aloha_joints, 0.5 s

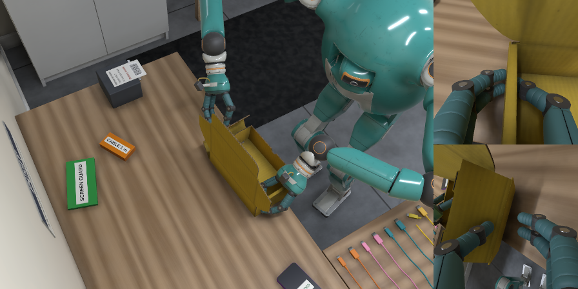R joints 71 81 -46 116 -91 41 -45, 549 -155 76, 41 62 -67, 22 -78 -58, 33, tips 0 -25 145, 12 25 147, -12 25 147. L joints 87 58 -69 114 -155 72 -8, 626 129 28, 77 -5 -63, -7 -100 -1, 4, tips 0 16 144, 12 -6 145, -12 -6 146. Torso joints 383. Base. Camera 1104 431 1199, -37 -40 -84, -75 66 2
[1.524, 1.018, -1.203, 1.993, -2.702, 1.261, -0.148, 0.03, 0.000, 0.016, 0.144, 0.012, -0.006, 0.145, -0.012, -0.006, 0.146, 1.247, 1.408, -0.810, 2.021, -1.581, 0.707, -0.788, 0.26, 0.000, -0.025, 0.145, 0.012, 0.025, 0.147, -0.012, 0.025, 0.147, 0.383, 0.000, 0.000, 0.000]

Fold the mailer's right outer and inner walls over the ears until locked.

[1.512, 1.011, -1.213, 1.985, -2.725, 1.254, -0.140, 0.00, 0.000, 0.004, 0.139, 0.012, 0.004, 0.141, -0.012, 0.005, 0.141, 1.417, 1.224, -0.887, 2.018, -1.905, 0.901, -0.473, 0.27, 0.000, -0.026, 0.145, 0.012, 0.025, 0.147, -0.012, 0.025, 0.147, 0.383, 0.000, 0.000, 0.000]
